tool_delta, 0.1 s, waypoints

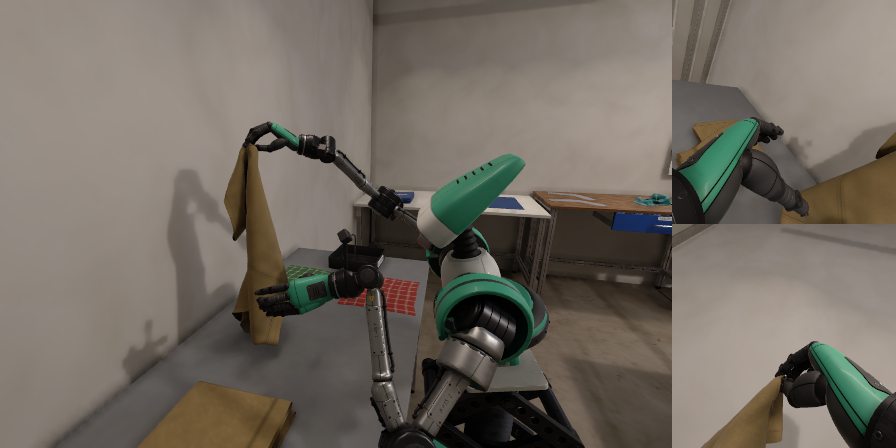R -240 58 945, -89 43 -18, -42 -90 -8, 0, tips 15 50 120, 23 60 126, 5 53 123, -12 52 122, -28 54 109. L -135 369 717, -64 34 69, 73 0 68, 96, tips 15 12 123, 21 -106 124, 4 -106 125, -12 -107 122, -28 -104 102. Base. Camera 681, 0 29 96, 100 1 0

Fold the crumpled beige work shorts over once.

R511499498501510496501t504520488i497480492m500496498r500500500l500502500 L500500500500499501500 B501500500
